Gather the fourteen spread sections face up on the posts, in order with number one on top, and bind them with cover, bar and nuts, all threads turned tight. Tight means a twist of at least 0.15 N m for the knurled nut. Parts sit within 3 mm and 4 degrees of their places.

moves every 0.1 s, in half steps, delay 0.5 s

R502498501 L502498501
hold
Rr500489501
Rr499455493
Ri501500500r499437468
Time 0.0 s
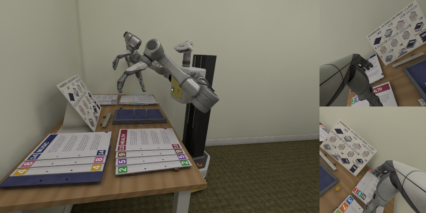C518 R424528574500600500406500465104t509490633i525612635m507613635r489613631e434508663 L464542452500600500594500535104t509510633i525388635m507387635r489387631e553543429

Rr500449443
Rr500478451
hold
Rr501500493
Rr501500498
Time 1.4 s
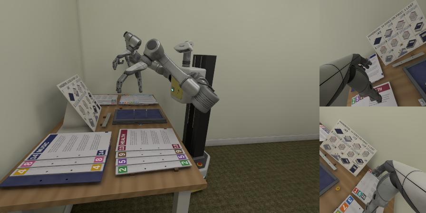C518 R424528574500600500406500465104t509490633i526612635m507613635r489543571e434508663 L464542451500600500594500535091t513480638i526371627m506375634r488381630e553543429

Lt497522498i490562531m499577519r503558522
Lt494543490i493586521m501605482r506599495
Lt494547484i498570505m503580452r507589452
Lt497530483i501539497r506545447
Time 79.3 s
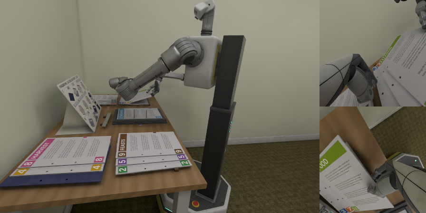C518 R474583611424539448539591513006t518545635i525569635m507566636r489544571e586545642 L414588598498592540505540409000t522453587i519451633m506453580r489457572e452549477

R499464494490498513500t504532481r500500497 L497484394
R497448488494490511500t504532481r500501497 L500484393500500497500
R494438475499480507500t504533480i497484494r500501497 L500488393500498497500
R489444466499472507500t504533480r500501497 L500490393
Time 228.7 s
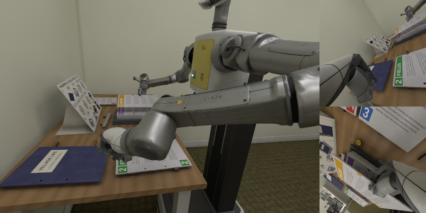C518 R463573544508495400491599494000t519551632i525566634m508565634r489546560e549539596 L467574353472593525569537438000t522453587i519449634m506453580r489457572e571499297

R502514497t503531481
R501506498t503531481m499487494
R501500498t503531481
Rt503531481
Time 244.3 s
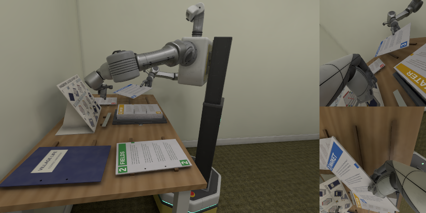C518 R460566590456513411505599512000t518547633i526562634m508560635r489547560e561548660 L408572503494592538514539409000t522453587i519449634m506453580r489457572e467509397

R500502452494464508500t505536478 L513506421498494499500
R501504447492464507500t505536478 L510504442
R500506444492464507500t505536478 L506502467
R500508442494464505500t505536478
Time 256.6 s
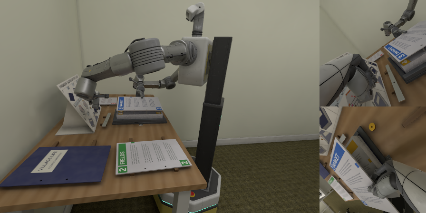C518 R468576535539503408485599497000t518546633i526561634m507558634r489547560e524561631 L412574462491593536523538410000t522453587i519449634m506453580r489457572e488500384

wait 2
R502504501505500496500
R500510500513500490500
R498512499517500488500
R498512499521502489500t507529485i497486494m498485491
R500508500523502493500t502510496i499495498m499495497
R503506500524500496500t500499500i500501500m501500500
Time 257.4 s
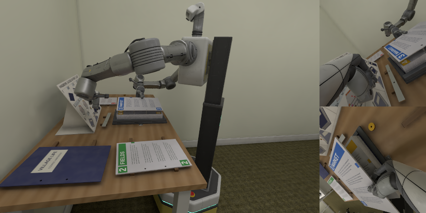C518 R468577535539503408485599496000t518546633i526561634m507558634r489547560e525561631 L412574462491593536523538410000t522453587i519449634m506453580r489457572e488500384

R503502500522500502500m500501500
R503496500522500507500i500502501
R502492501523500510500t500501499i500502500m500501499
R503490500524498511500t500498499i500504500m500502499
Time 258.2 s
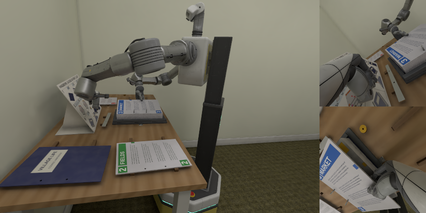C518 R467581534539527412492596526002t517543634i526562634m507561635r489547560e514552631 L412574462491593536523537410000t522453587i519449634m506453580r489457572e488500384

R502502507524498511500r500499505
R502502507523498510500i500499500r500498504
R501500508521498509500m500499500
R501500508518500506500m500498500
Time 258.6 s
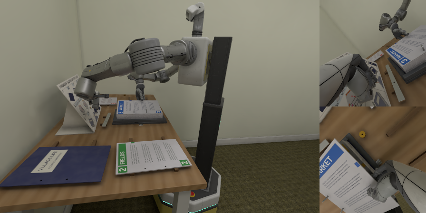C518 R467581535536546419484589543017t516536633i526570635m507569635r489546563e508546631 L412574462491593536523538410000t522453587i519449634m506453580r489457572e488499384

R501498511513500505500m500497500
R502498514511500506500m500497500
R501488516511498506500m500497500
R499474514512500504500
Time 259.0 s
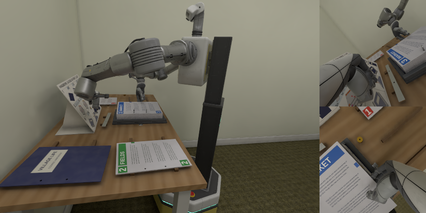C518 R467582536532561428477579557027t515531634i526574635m507574635r489544570e503540631 L412574462491593536523537410000t522453587i519449634m506453580r489457572e488499384

R499454514512502504500i500499500
R499438514508504503500i500499500e477450507
R494448518504510501500i500498500e482448514
R492468519502514501500i500498500e492464514
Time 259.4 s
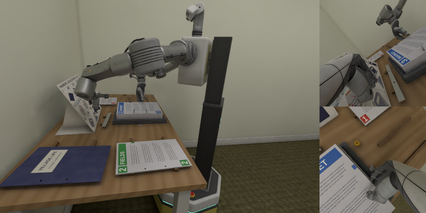C518 R467583539529570435474571565026t515531634i526573635m507572635r489543571e500536630 L412574462491593536523538410000t522453587i519449634m506453580r489457572e488499384

R495484513500510500500
hold
hold
hold
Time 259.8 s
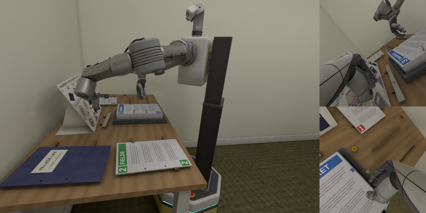C518 R466576542527576440472565571024t515531634i526572635m507570635r489543571e496528631 L412574462491593536523538410000t522453587i519449634m506453580r489457572e488500384

hold
hold
hold
B499500502
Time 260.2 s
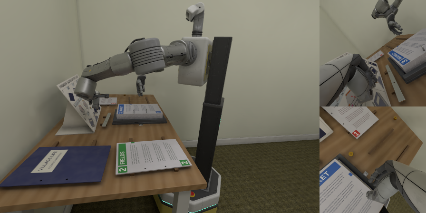C518 R464570545522577439478564573023t515531634i526570635m507570635r489543571e495523634 L412574462491593536523537410000t522453587i519449634m506453580r489457572e488499384

B495500509
B489500519
B484500529
B479500539
B474500548
B469499556
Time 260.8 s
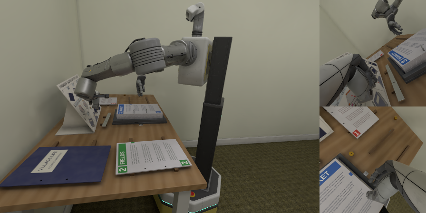C518 R464570545522577440478564573023t515531634i526570635m507570635r489543571e495524633 L412574462491593536523537410000t522453587i519449634m506453580r489457572e489499383

B465499563
B462499568
B460499573
B458498577
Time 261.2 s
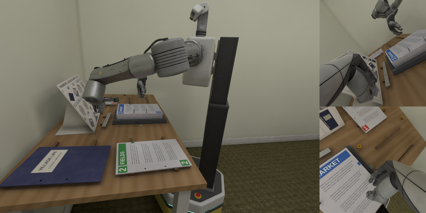C518 R470570531528577442470564571023t515531634i526570635m507570635r489543571e492524624 L426574443487593535532537413000t522453587i519449634m506453580r489457572e507499375

B456498579
B456498580
B457499579
B458499577
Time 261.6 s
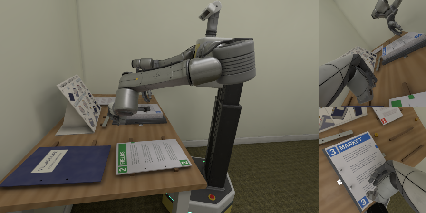C518 R484570507539577449457564563023t515531634i526570635m507570635r489543571e488524604 L458574412480593532549538421000t522453587i519449634m506453580r489457572e549499361

B459498574
B462498568
B465499563
B469500556
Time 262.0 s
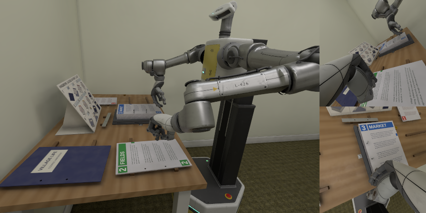C518 R508570481550577460443564551023t515531634i526570635m507570635r489543571e488524577 L505574383473593526566538435000t522453587i519449634m506453580r489457572e604499356

B474500548
B479500540
B484500530
B489500520
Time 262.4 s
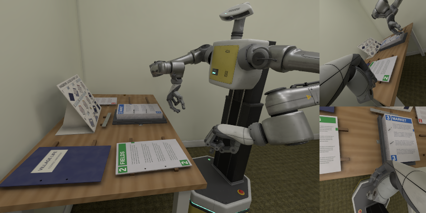C518 R534570464557577471433564538023t515531634i526570635m507570635r489543571e494524552 L553574368468593520579538451000t522453587i519449634m506453580r489457572e657499363

B494500510
hold
hold
hold
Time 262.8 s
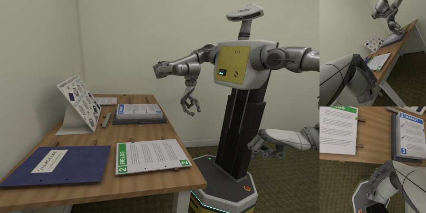C518 R552570456561577480429564528023t515531634i526570635m507570635r489543571e501524537 L584574363466593515585538462000t522453587i519449634m506453580r489457572e690500374

hold
hold
hold
hold
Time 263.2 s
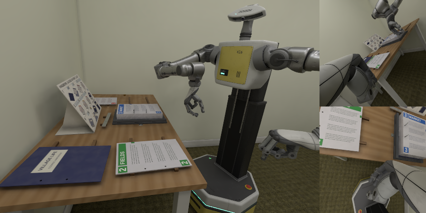C518 R555570455561577481428564526023t515531634i526570635m507570635r489543571e503524533 L590574363465593514586538465000t522453587i519449634m506453580r489457572e699500377

R479500494500508500500 L472496506
R457502487500518503500 L441494507
R436506481502526504500 L416494510498498499500
R427506476502532504500 L401494514
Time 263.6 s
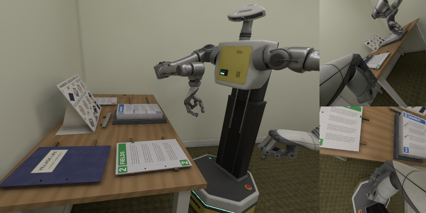C518 R555570455561577481428564526023t515531634i526570635m507570635r489543571e503524533 L590574363465593514586538465000t522453587i519449634m506453580r489457572e699499377

R425506472501534506500 L394492516499496502500e424524471
R425506472501534506500 L394494519499496502500e417526473
R425506472501534506500 L396496520
R427508471501534506500 L396500520497496500500
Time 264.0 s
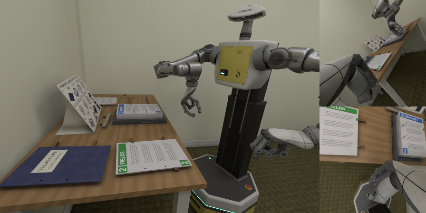C518 R551570453560577477429564531023t515531634i526570635m507570635r489543571e502523534 L584574364466593515586537465000t522453587i519449634m506453580r489457572e695502375

R428510469502536504500 L394502522
R427510471502536504500 L395504524499496502500
R427512471502536504500 L395510524
R428516469500534503500e515502468 L396514526497496500500e400532501
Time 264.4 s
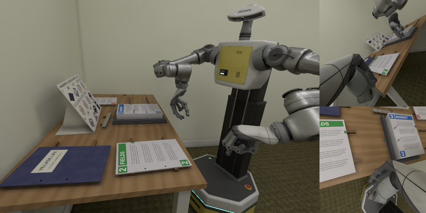C518 R531572445549579464439561551023t515531634i526570635m507570635r489543571e502521533 L558574367466593514587537466000t522453587i519449634m506453580r489457572e679507369

R429520467499534504500e518504464 L398522527e400532508
R431526469501536506500e520502458 L399528528497496500500
R437538471502534504500 L409542528
R444548474500528503500 L422552525499496502500
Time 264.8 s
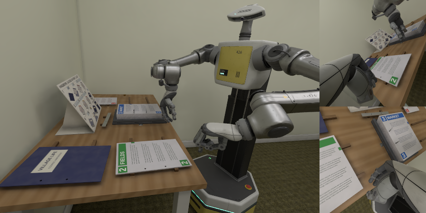C518 R517575439538581455451558565023t515531634i526570635m507570635r489543571e502519530 L538575370466593513587536468000t522453587i519449634m506453580r489457572e660514367

R461548482500520503500 L446556517
R479542491500512503500 L470550512
R494524498 L489528507
R502506501498502503500 L499508504
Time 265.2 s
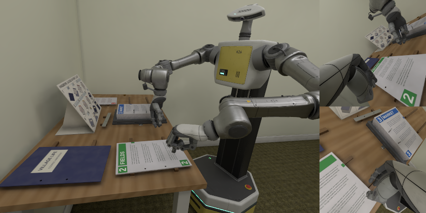C518 R498581430522583448471556578023t515531634i526570635m507570635r489543571e506519522 L513581376467594512588535469000t522453587i519449634m506453580r489457572e639521368

hold
hold
R500498503
hold
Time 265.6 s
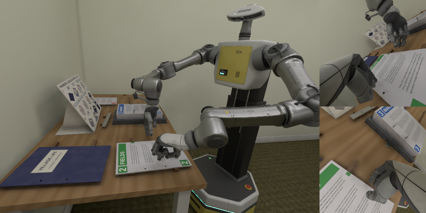C518 R490591426515583447481555581023t515531634i526570635m507570635r489543571e511521514 L502593379466593512589536470000t522453587i519449634m506453580r489457572e626530374

hold
hold
hold
hold
R502498501 L503496502
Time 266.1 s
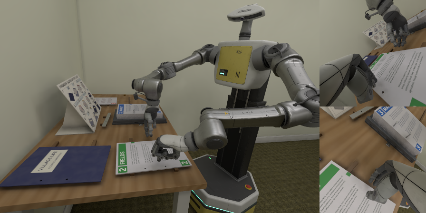C518 R490591426514583446481556581023t515531634i526570635m507570635r489543571e511522514 L502593379466593512589536470000t522453587i519449634m506453580r489457572e625531375

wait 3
R503514502 L500510503
R503530500 L500522503
R502534497 L502526504
R504528495 L503522502
R506516489 L502514504
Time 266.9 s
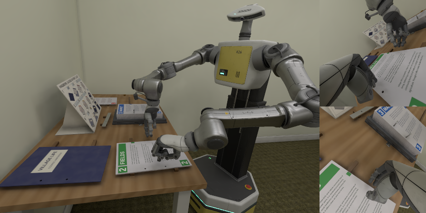C518 R490591426514583446481556581023t515531634i526570635m507570635r489543571e511522514 L503593379466593512589536471000t522453587i519449634m506453580r489457572e625531375

R505504487 Li499499500
R503498490494500498500
R502496494487500497500
R502494497481500495500 Li499498501
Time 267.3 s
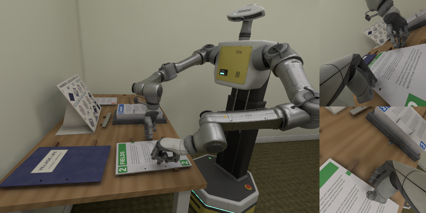C518 R490597425514583446481556581023t515531634i526570635m507570635r489543571e513524512 L502597379466593512589536470000t522453587i519449634m506453580r489457572e625533376

R502492497478500496500i500498500
R504490495478500496500i500497500
R502490497478500496500i500496500m500496499 Li499497501
R500490500478500496500i499495499
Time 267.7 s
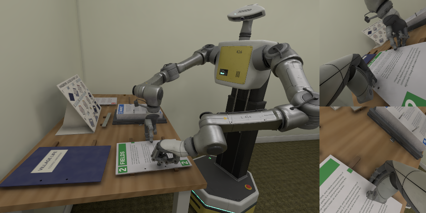C518 R491598423514582445481557580025t515531634i526571635m507571636r489543571e515524510 L503598379465593512588537471000t522453587i519450634m506453580r489457572e624534377

R500490500479500494500
R504490495481500495500
R503492492482500496500t500502500
R502492494485500496500t501505500i500498500m500499500
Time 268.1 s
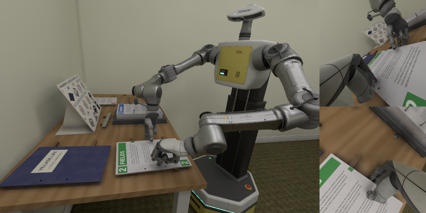C518 R491597422517574435483567572026t515531634i526573636m507572636r489543571e512528517 L502597379465593512588537471000t522453587i519449634m506453580r489457572e624534377

R502488494487500497500t501505500 L502508504
R501484496487500497500t501505500 L502488504
R500484500487500497500t501504500i500498499 L505464504
R502484504487500497500t501504500 L518434499e521458476
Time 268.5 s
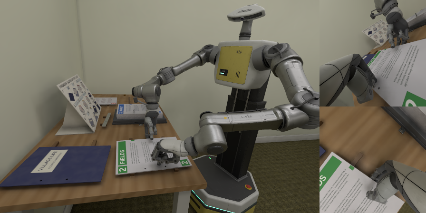C518 R492595421519563424486578561024t515531634i526571636m507571636r489543571e510532524 L503597379465593512588537471000t522453587i519449634m506453580r489457572e625534377

R504482505487500497500t501504500 L540418498i500501500
R503484502487500497500t501504500 L565424495500502500500
R500486503487500497500t501504500 L585442492500504500500i500501500
R502486501487500497500t501504500e506520512 L596458491
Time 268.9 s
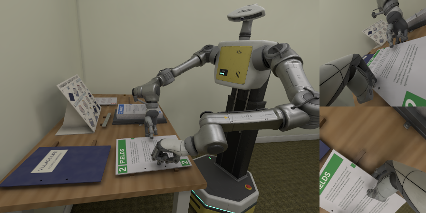C518 R492593419520555419487583554019t516536634i526571636m507571636r489543571e510535528 L503597379466593512588536471000t522453587i519448635m506453580r489457572e625534376

R502486501487500497500t501504500 L601470490502504501500i500501500
R502488501487500497500t501508497i499495499m500494498r500500499 L605478493
R502486501487500497500t502521490i498488497m499487495r500500497 L605482496501504498500
R502488501487500497500t504532481i497482493m499481491r500500497 L605488496501504498500
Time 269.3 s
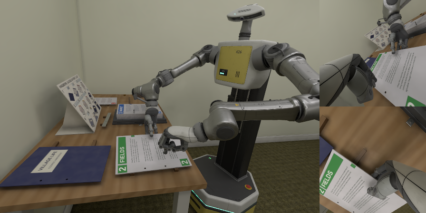C518 R492589418521546414489589544013t517541634i526570635m507570636r489543571e510537533 L511582378466593511588536470000t522453587i518448635m506453580r489457572e635524370

R502486501487500497500t504531481i497482493m499482491r500500497 L605492496503504500500e579464509
R502486501485500496500t503531481i498481493m499482491r500500497 L605496498503504500500
R502486501485500496500t503530481r500500497 L607498500
R500482503487500497500t503530481i498481492r500500497 L606502501501504498500
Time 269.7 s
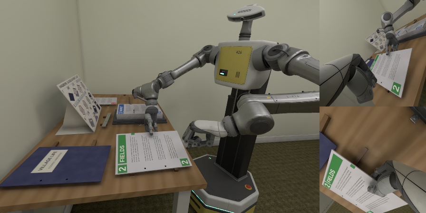C518 R492586418522537410491593536006t518547634i526569635m507569636r489543571e510540536 L532575375465593511587537468000t522453587i519449634m506453580r489457572e656515366

R498472509488500496500t503531481r500501497 L602502503
R496458522491500498500t503531480m500484492r500501497 L583502504502504501500
R492444537493500499500t503532480 L563502504e538488517
R483442560t503533480i497482493r500501498 L536500503501502498500e517494508
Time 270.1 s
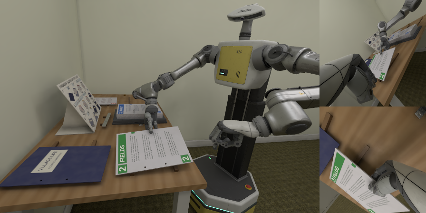C518 R492584417523528407493596527000t519552632i525567635m506565634r489543567e511543539 L555573374465593513587537467000t522453587i519448634m506453580r489457572e675505368

R475450584494500501500t503533480 Le502504501
R474462599493500499500t503533480r500502499
R473472603491500498500t503533480
R473480606493500499500t503533480
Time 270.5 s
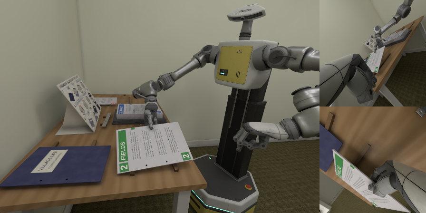C518 R492578419523520405495598520000t519550632i526566634m505564634r489544563e511544543 L576574374465593513586538465000t522453587i519448634m506453580r489457572e691499373

R474486609493500499500t503533480i496482493e517510589
R474490609490500500500t503533480m500485493
R475494607490498500500t503533480
R475496607493498499500t503532480
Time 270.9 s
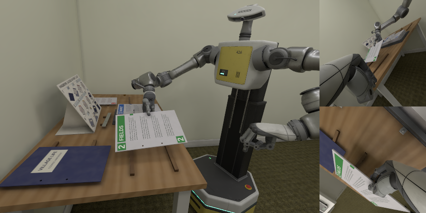C518 R487567435522517404495599516000t519550632i526565634m505564634r489546561e508543560 L580574374465593514586537465000t522453587i519448634m506453580r489457572e694498375

R475496607493500499500t503532479m501486493
R474498609490500500500t503533479
R476500608490500500500t503532480
R476500608493500499500t502532480
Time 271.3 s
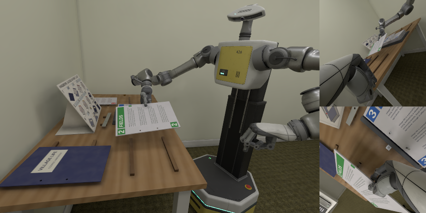C518 R481564458521512403495599512000t519551632i524566634m505564634r489546561e511544580 L580574374466593514586537465000t522453587i519448634m506453580r489457572e694498375

R476500608493500499500t502532480
R478502607493500499500t502532480
R477504604492500501500t502532480e536504545
R479506605t502532480e535504540
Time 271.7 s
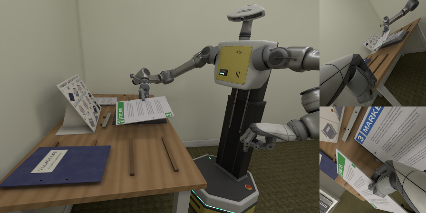C518 R476563481522508403495600507000t519551632i524566634m507564634r489546561e517543599 L580574374466593514586537465000t522453587i519448634m506453580r489457572e694498375

R479508608494500501500t502532480e532498537
R479510608494500501500t502532480
R479514605496502502500t502532480 L502500501
R480518604t502532480
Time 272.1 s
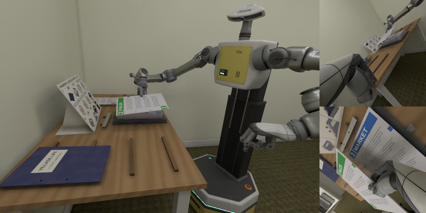C518 R470563505521503402495600502000t519551632i524566634m507564634r489546561e525542613 L580574374466593514586537465000t522453587i519448634m506453580r489457572e694498375

R483524596499502502500t502532480
R489534573t502532480
R493536545500502500500t502532480
R497524520t501532480
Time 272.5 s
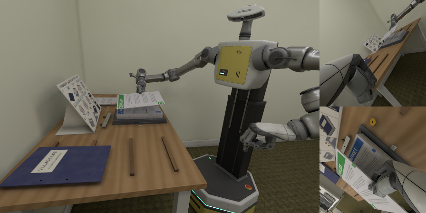C518 R466565528521500402495600499000t519551632i524566634m507564634r489546561e532541622 L580574374466593514586537465000t522453587i519448634m506453580r489457572e694498374

Rt501532480
R503498500t501532480
Rt501532480
Rt501532480
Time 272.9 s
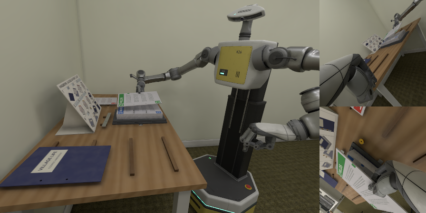C518 R462570548520500402493600499000t519551632i524566634m507564634r489546561e536539628 L580574374466593514586537465000t522453587i519448634m506453580r489457572e693498374

R502498501497500500500t501532480
Rt501532480
R503498500t501532480
Rt501532480
